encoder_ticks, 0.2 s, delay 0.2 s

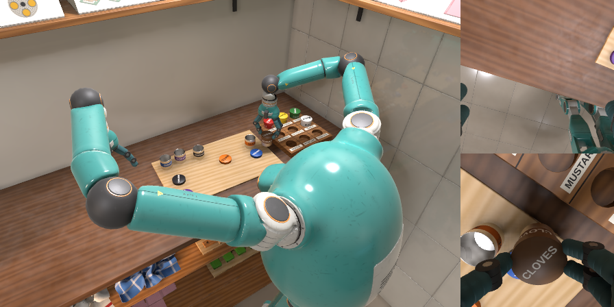R joints 94 80 -94 107 -80 72 23, 432 -320 101, 0 0 -100, -94 -35 0, 45, tips 0 -31 145, 12 30 146, -12 32 146. L joints 119 82 -97 86 -65 97 -63, 459 368 312, 0 0 -100, 0 -100 0, 126, tips 0 75 145, 12 -74 147, -12 -74 147. Torso joints 488. Base. Camera -243 616 938, 53 -55 -64, -73 -69 -1
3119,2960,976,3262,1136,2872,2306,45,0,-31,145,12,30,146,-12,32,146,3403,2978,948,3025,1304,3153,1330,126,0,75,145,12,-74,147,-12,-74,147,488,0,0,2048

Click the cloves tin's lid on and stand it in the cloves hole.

3068,3063,985,3189,1155,2875,2121,31,0,-9,138,12,12,141,-12,13,142,3403,2977,948,3025,1304,3153,1330,126,0,75,145,12,-74,147,-12,-74,147,487,0,0,2048
